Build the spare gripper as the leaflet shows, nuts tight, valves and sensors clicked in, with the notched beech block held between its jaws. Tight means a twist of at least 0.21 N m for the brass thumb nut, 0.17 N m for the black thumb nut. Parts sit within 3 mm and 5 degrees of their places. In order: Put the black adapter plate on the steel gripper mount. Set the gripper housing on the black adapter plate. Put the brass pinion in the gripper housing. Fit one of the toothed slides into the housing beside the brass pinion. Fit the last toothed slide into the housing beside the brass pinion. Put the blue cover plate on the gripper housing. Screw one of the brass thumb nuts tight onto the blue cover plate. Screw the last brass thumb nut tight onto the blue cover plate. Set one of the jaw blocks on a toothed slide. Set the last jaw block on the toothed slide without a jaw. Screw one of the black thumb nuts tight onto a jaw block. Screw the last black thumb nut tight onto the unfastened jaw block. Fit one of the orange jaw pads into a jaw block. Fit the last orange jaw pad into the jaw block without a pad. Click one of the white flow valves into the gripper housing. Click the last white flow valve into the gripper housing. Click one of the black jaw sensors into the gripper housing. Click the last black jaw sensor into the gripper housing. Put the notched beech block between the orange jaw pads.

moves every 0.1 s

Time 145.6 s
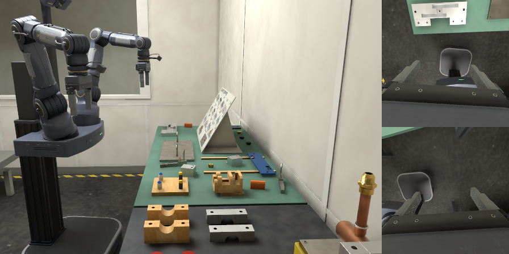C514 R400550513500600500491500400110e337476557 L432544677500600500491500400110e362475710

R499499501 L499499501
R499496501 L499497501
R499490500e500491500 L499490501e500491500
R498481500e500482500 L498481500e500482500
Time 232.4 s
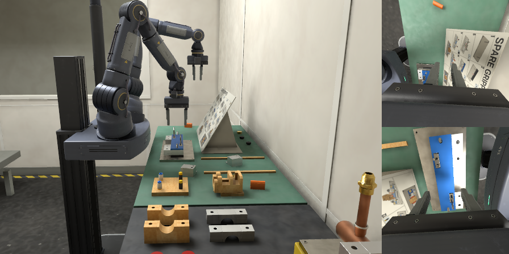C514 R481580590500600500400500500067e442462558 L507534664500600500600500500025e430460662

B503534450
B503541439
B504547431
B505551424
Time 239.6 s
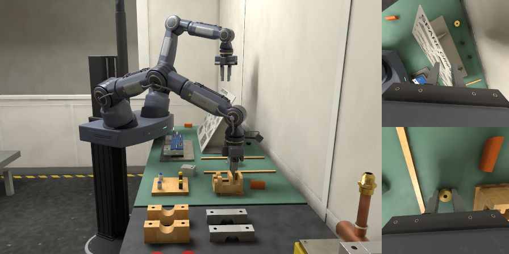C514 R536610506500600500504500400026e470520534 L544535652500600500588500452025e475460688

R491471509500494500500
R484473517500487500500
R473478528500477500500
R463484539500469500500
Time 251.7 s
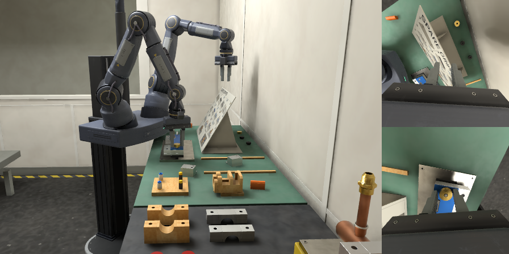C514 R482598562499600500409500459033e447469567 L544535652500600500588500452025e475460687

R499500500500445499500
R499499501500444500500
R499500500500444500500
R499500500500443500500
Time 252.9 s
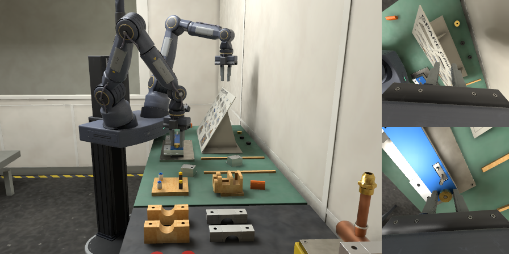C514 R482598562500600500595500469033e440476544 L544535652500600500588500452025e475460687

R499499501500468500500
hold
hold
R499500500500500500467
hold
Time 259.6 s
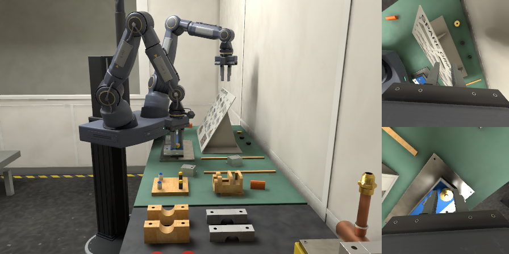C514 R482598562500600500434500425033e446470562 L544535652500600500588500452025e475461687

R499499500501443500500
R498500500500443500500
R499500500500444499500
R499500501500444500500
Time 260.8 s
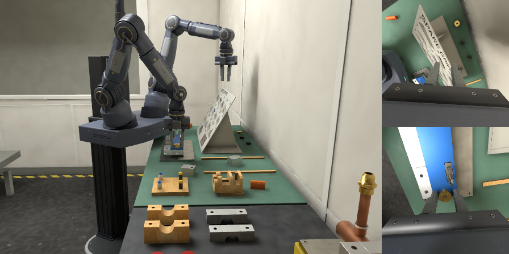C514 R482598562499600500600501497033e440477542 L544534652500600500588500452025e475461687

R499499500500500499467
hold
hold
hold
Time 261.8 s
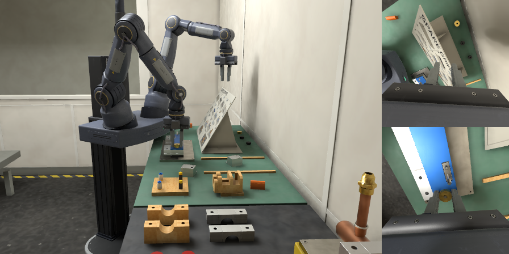C514 R482598562500600500597500478026e440476543 L543534652500600500588500452025e475461687

R499500501500557500500
R499500501500558500500
R499500501500557501500
R498500501500557501500
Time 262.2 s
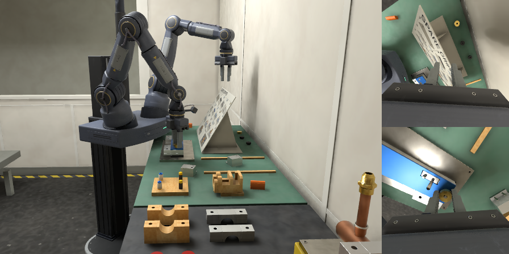C514 R482598562500600500552500414026e442473550 L544535652500600500588500452025e475461687

R498500501500557500500
R498500502500558500500
R498500502500557500500
R498500502500557501500
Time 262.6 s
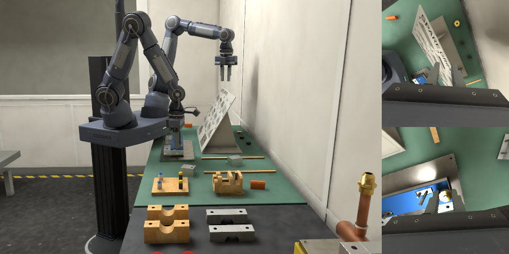C514 R483598562500600500484500401026e444471557 L544534652500600500588500452025e475461687

R498500502500557501500
R498500503500557500500
R498500503500557500500
R498500503500557500500e506499518
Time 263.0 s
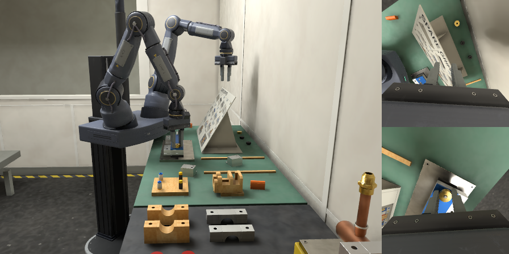C514 R482598561500600500412500452026e446470566 L544534652500600500588500452025e475461687

R499500504501557500500
R499500504501557500500
R499500504501556500500
R499500504500557500500
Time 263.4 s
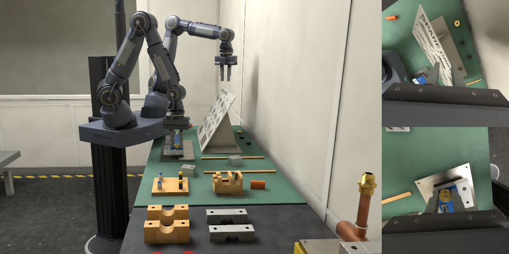C514 R482598561500600500405500530026e449469573 L543534652500600500588500452025e475461687

R500500504500557500500
R500500504501557500500
R500500504501557500500
R501500503500558500500
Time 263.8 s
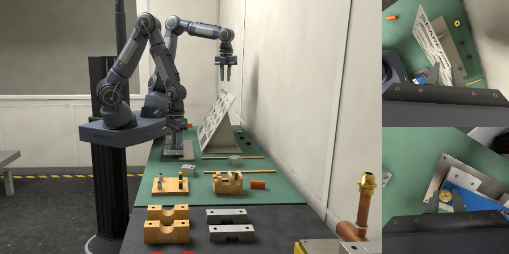C514 R482598562500600500456500590026e452470583 L543534652500600500588500452025e475461687

R501500503500557500500
R501500503500556500500
R501500503500556499500
R501500502500553499500e508508523
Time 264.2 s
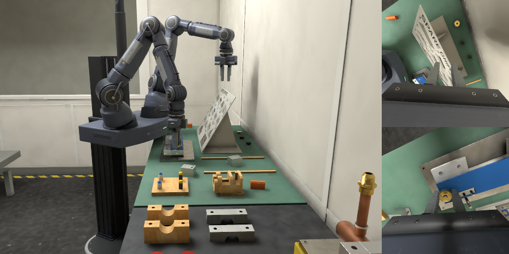C514 R482598562500600500534500594026e455473594 L544534652500600500588500452025e475461687

R501500502500535500500
R501500502500514500500
hold
hold
R499499500500500500500
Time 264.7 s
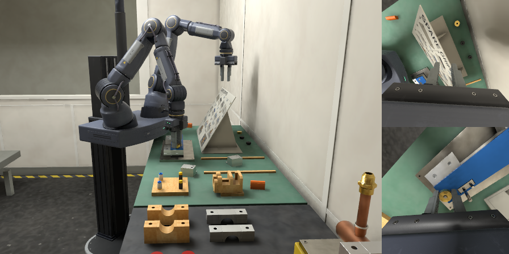C514 R482598562499600500553500585026e457475598 L543534652500600500588500452025e475460687

hold
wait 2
R499499500500500500514
R499499500500500500507
hold
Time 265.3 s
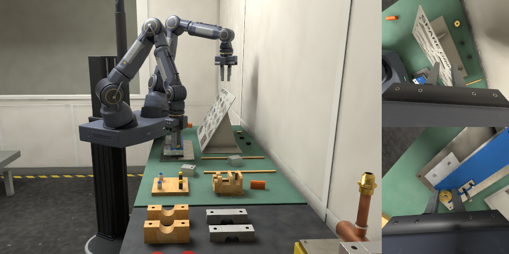C514 R482598562499600500553500584026e457475598 L544534652500600500588500452025e475460687

hold
R499500500
hold
R499500500500498500500
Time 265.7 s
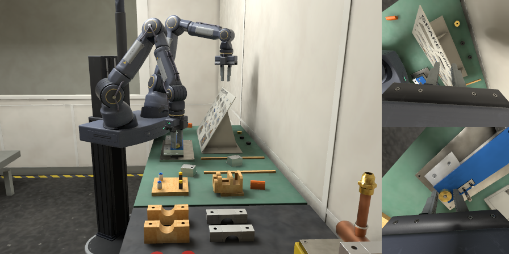C514 R482598562499600500553500585033e457475598 L544535652500600500588500452025e475460687

R499500501500481500500
R500500501500460499500
R500500501500447499500
R500499500500443500500
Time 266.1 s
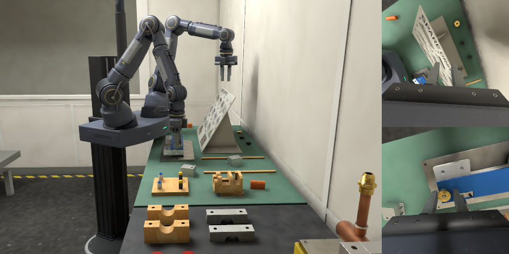C514 R482598562500600500500500600033e455472592 L544535652500600500588500452025e475460687

R499499500500444500500
R499499500501443500500
R499499500501443500500
R499499500500444500500
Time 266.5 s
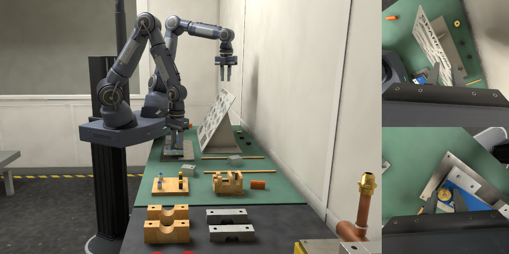C514 R482598562499600500427499568033e452470582 L544535652500600500588500452025e475460687

R499500500500444499500
R499500500500444500500
R499499500501443500500
R499499500501444500500
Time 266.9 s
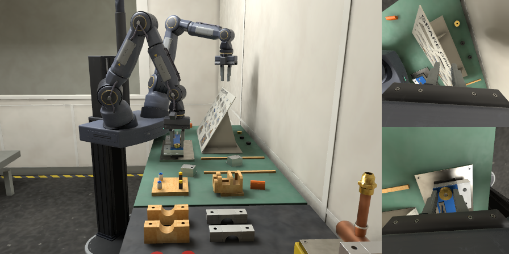C514 R482598563500600500400500505033e449469573 L544535652500600500588500452025e475460687

R499499499500443500500
R499500500500443500500
R499500500500444500500
R499500500500444500500
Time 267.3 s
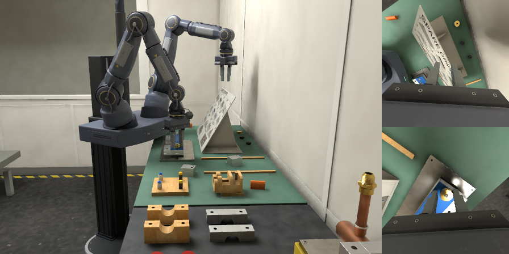C514 R482598562500600500427500432033e447470565 L544535652500600500588500452025e475460687

R499499500500444500500
R499499500501444500500
R498499500501444500500
R499500500500444500500
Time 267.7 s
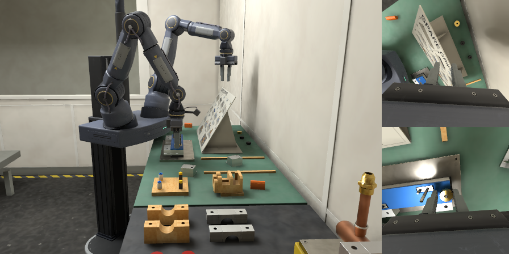C514 R482598562500600500498500400033e444471556 L544535652500600500588500452025e475460687

R499500501500443500500
R499500501500443500500
R499499500501443499500
R499499500500443500500
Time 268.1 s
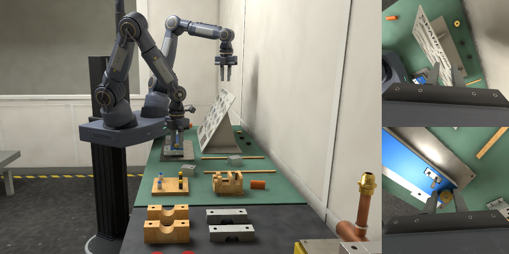C514 R482598562500600501578501437033e442474549 L544535652500600500588500452025e475460687

R499499500500444500500
R499500500500444500500
R499500500500461499500
R499500500500482500500
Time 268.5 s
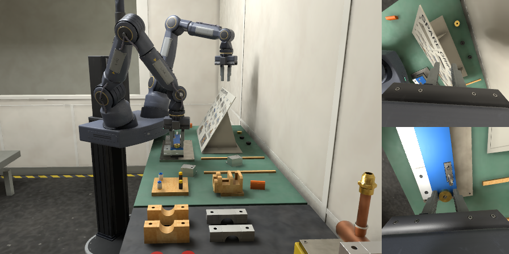C514 R482598562500600500600500497033e440477543 L544534652500600500588500452025e475460687

R499499501500497500500
R499499501500501500467
hold
R499500500
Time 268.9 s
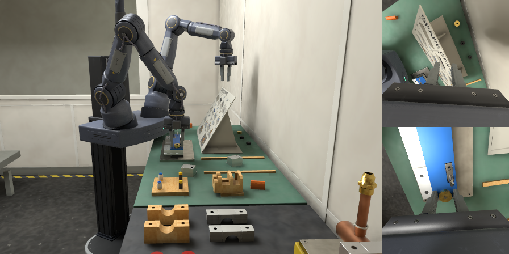C514 R482598562500600500600500497033e440477543 L544534652500600500588500452025e475460687

hold
hold
hold
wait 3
R500500500500522500500
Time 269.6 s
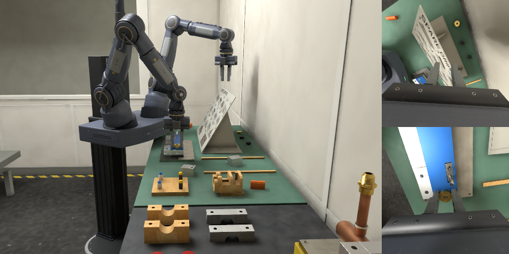C514 R482598562500600500600500495026e440477543 L544534652500600500588500452025e475460687

R500500500500544500500
R499500500500557500500
R499500500500557500500
R498500500500557500500
